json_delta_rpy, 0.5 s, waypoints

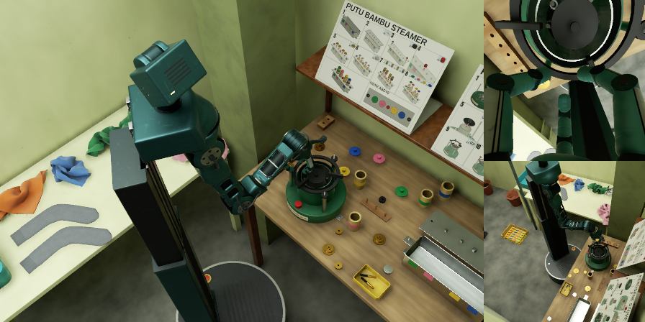R 402 170 231, 0 0 -100, -47 -88 -1, 40, tips 0 -28 152, 24 14 152, -25 14 152. Base. Camera 111 -838 1648, 5 61 -79, 97 -22 -11

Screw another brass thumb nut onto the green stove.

{"arm": {"position": {"x": 67.3, "y": -120.0, "z": -19.7}, "rotation": {"roll": -0.3, "pitch": 0.3, "yaw": -1.0}, "thumb": {"thumb_x": 0.0, "thumb_y": -0.2, "thumb_z": -0.1}, "index": {"index_x": 0.0, "index_y": -0.1, "index_z": -0.2}, "middle": {"middle_x": -0.1, "middle_y": 0.2, "middle_z": 0.0}}}
